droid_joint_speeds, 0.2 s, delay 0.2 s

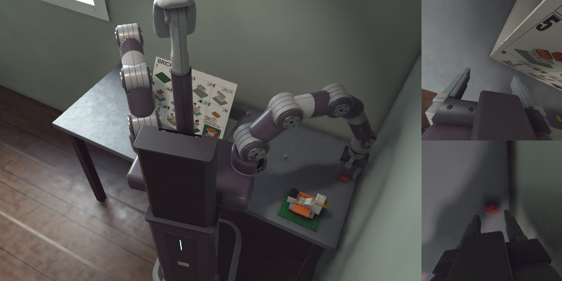R joints 64 39 34 74 0 33 -52, 251 -587 58, 0 0 -100, -22 -98 0, 53. L joints 27 28 27 99 0 25 -27, 392 359 100, 0 0 -100, 0 -100 0, 94. Torso joints 670. Base. Camera -732 -236 1252, 64 15 -75, 23 -97 0

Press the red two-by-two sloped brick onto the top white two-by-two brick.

[-0.03, 0.23, 0.01, -0.14, -0.01, -0.09, -0.03, 0.43, 0.00, 0.00, 0.00, 0.00, 0.00, 0.00, 0.00, 0.00, 0.001, 0.000, 0.000, 0.00]
